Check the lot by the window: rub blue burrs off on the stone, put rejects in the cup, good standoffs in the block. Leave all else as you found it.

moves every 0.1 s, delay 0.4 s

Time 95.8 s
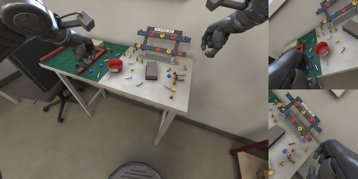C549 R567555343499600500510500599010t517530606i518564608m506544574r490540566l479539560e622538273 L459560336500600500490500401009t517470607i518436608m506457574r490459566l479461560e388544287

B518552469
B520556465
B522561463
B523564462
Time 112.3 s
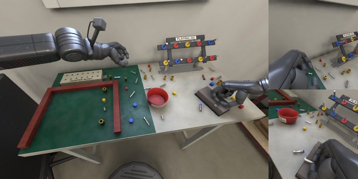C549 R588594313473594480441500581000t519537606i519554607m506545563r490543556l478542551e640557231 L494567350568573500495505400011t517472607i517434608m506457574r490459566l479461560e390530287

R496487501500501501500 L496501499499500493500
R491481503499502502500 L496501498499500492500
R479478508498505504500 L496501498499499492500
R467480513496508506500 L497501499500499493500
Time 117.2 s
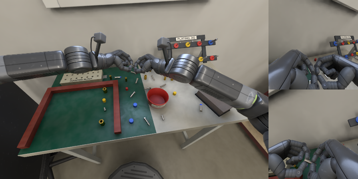C549 R500575348416554509511500599000t517536606i519554608m506545563r490543556l478542551e606573285 L499573349579562500496505400000t517466606i519446608m506457574r490460566l479461559e390539289

R500498499t500497500i500503500 Li501505497m500500497r500500497l500500498
Rt500497500i500504500 Lt500496498i500504497m500500497l500500498
R502500499t500494501i499508500m500499504r500498504l500499501 L499498499m500500497r499500497l500499498
R504501499t500497500m500499506l500498505 L496496499i500504498r499499498
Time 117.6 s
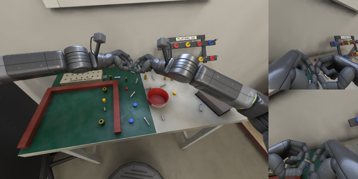C549 R500575348416554509511500599000t517536607i519554608m506545563r490543556l478542551e605573285 L499573349579562500496505400000t518465606i519447608m506457570r491460562l479461556e390539289

R506502498m500500506r500498507l500499504 L494494500500500501500m500499498l500499499
R507500498m500500506r500500504l500499502 L492494500e497493495
R506501499500499497500m500500505r500500504l500500502 L485495501500498503500e495491492
R502503501499497493500m500499504 L472497502501495507500r500498499l500499499e488492485
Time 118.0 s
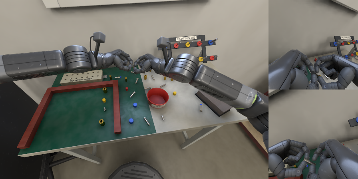C549 R500575348416554509511500599006t517532607i519559608m506545563r490543556l478541552e605573285 L499573349579562500496505400000t518465606i519447608m506457566r490460559l479460553e389539289

R495507504499494487500t500499500i499501500r500500502l501500502 L458500504501491511500e484496481
R486510507499491480500r500500502l501500502 L445504505500487516500e482497475
R478515510500488473500 L437508506499485519500e484497476
R471518513501486469500r500499501 L433509507498483521500t501496498e484500477
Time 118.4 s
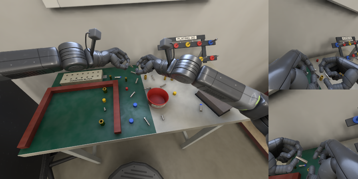C549 R502576348417555509510500599009t517530607i518564608m506544572r490541563l478540556e607573284 L494571349578563501497505400000t517465606i519447608m506456564r490459558l479459552e387536286

R468519514502486467500l500499501 L433509508497483521500t501495498i501505497e488499481
R467519514504486466500 L433509507496483521500i501506497m500499499e491500485
R469518513506486468500 L433509507495483521500r500499499e494499489
R473517511507487471500 L433510507494483521500e497500494
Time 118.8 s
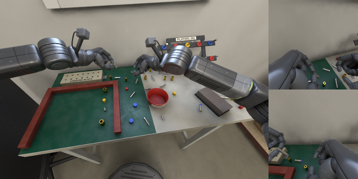C549 R498582351433574499498500600010t517529606i517565608m506543574r490541566l479540558e600564291 L473574352562577512512506401000t517465606i519447608m506456564r490457557l478458551e381535277

R479513508506490477500 L434509508492483521500i501505497e499499498
R485508506505493484500 L434510508491483520500e502497502
R492504503504496492500 L442511507491485517500e503497504
R498501501502499497500 L453513505493488514500e504498506
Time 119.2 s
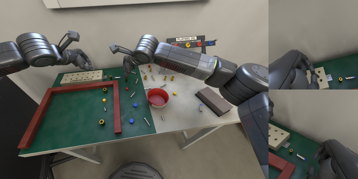C549 R486591357474596494478500598010t517529607i517565608m506543574r490540566l478539559e576553301 L444579355534592519534507406000t518465606i519447608m506455563r490457556l478458551e377536269

L468514503495491510500
R501498499 L483512502497495506500
L493508501499498503500
L499503499
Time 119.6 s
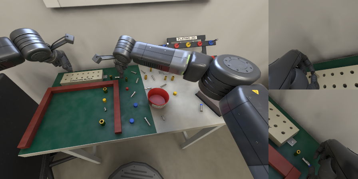C549 R481595360499600499467501594010t517529607i517565608m506543574r490540566l478539559e562549303 L417583357506599511552507415000t518465606i519447608m506455563r490457556l478458551e377535269

hold
L501499499
hold
R501500499
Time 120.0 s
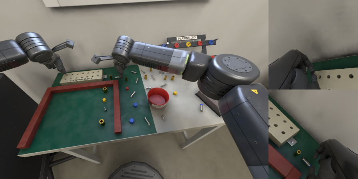C549 R480595360500600500467500595010t517529607i517565608m506543574r490540566l478539559e561548303 L407589358496600506558507419000t518465606i519447608m506455563r490457556l478458551e378535270

R501504499 L500500499503500496500
R501508499 L500502499506500493500
R500513499500501500500 L499506499505500493500
R500514499t500503500i500497500 L500509499503500496500t501496498i501504498
R500512500500501500500t500505500i501495500 L501510499t500499499i500501499
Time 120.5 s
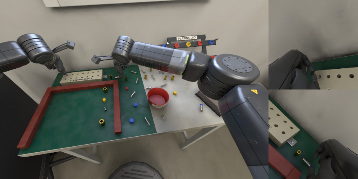C549 R480596360500600500467500595010t517529607i517565608m506543574r490540566l478539559e561548303 L407589358495600506558508419000t518465606i519447608m506455563r490457556l478458551e378535270

R501507500i501495500 L501508499t500501500i500499500
Ri501495500 L501504499t500502500i500499500
Ri500495500 L501501499t500502500i500499500
R501502497500500500500t500501500i500495500 Lt500503500i500498499
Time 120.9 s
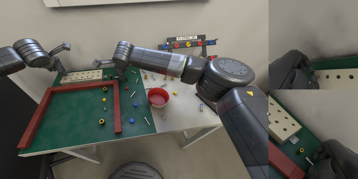C549 R480601360500600499468501595009t517530606i518564608m506543574r490540566l478539559e561551303 L407592358504599512559508420000t518465606i519447608m506455563r490457556l478458551e375538267

Rt500502500i500495500 Lt500505501i499493500m500501502r500501501l500501501
Rt500503500i500496500 Lt500504500i499493499m500501505r500500503l500500503
Rt500499499i500499500 Lt499500500i499495500m500500506r500501504l500501504
Rt500501498i500498499m500500499r500500499l500500499 Lt500498500m500500506r500504505l501503504
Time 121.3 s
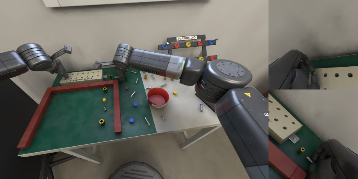C549 R480602360500600500469500595001t517534607i519558608m506543574r490540566l478539559e561552303 L407595358504599513559508420002t518467606i519445609m506455563r490457556l478458551e375539267

Rt501504497i501496497m500500497r500500497l501500497 Lm500500505r500502505l501502504
R501499498 L501496499t500499500m500500502r500501505l501501504
R501496498t501505499i501496499m500500497r500500497l501501497 L501492499t500499500m500500502
R500490498m500500497r500500497 L502486499m500500502
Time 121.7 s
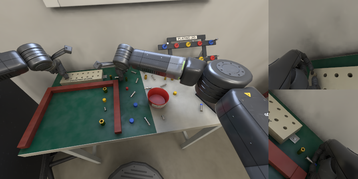C549 R480602360500600500469500595000t517535607i519555608m506543574r490540566l478539559e561552303 L407595359504599513559508420009t518471606i518438608m506456567r490457559l478459554e375539267

R500483498i500495498m500500497r500500497l501501498 L504481498501501499500t500502500i500497500r500500501
R501472499t500505498m500500497r500500497l500500498e498483499 L513476497502503497500t500503500
R503464499i501494497m500500497r500500497l500500498 L524474496503506495500m500501501
R509460497500499501500m500500497l500500498 L539475494504510493500
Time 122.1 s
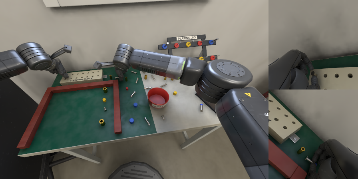C549 R480602360500600500469500595000t518536605i519554607m507543570r490540563l479539556e561552303 L407594358504599512559508420008t518469606i518437608m506456572r490460565l479461559e375539267

R518462493499498502500 L549479493505513491500
R533467490499497503500t501505498m500501498r500501498l500501499 L557481493506515489500e502494502
R546476485498496504500 L561482492506516487500e504494505
R556484482498496505500e560499486 L562482492505516486500e506494507
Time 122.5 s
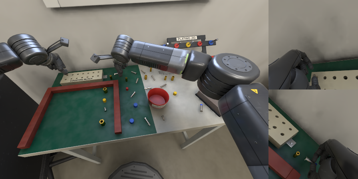C549 R481592360500600500469500595000t517537606i519554608m507543566r490540559l479540553e561547303 L412585358508599515556508417011t518471606i518435608m506456574r490460566l479461559e375538266

R561487480498495506500m500501499r499501499l500501499e564503480 L562482492504516486500e507494511
R563488480497494506500e563506475 L561483492503516486500e509492514
R564489480497494506500e559510471 L562484491502516486500
R564490480497495505500r500502499e555509467 L561483492502516486500
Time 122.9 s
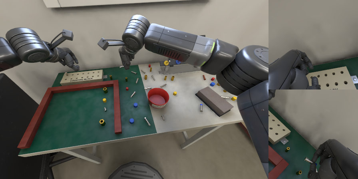C549 R492580356496600499465500594000t517537606i519554608m507544564r491541557l479541552e575542301 L434578356525595519540508409011t518472607i518435608m507457574r490460566l479461559e376535267

R564490479497495505500e551509463 L560483492501516486500
R564489479496494506500e546510461 L557486492501514487500
R564488480496494506500e541508459 L553490493500512488500
R564490480496494505500 L543497494500509491500
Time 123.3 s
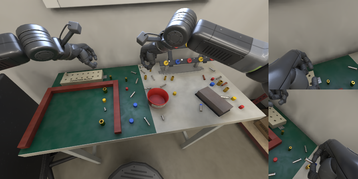C549 R516575349488599495458500591000t517537606i519554608m507545563r490542556l478542551e600544292 L460571354547587515520506402011t518472607i518435608m507457574r490460566l479461559e380532273

R563489480497494505500 L532502496500507494500
R562490480496494505500 L520506497
R560490481496495505500 L511505498
R553496483497495504500 L504503498500500499500
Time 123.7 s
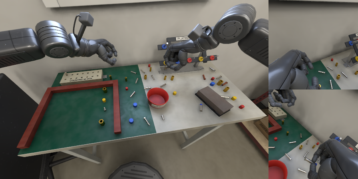C549 R542571341481598490452500588000t517537606i519554608m507545563r490543556l478542551e620548276 L484565351564577505501506400011t518472607i518435608m507457574r490460566l479461559e386530282

R543504486498496503500e511503477
R528517490498497502500e508505482
R515527494e506508485
R505535497
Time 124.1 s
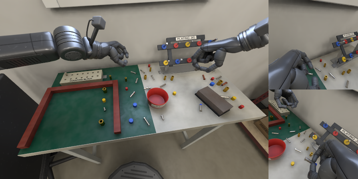C549 R567567333475595483445500583000t517537606i519554608m507545563r490543556l478542551e631551260 L494567350568574501494506400011t518472607i518435608m507457574r490460566l479461559e390530287

R501537499
R499536499
R499532499500500500500
R499523499
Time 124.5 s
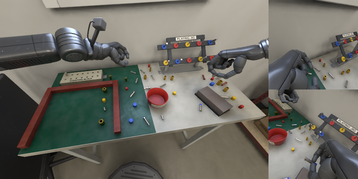C549 R580571330472594480441500581000t517537606i519554608m507545563r490543556l478542551e635553252 L494567350568573500495506400011t518472607i518435608m507457574r490460566l479461559e390531287

R500514499
R500506499
R499502499
hold
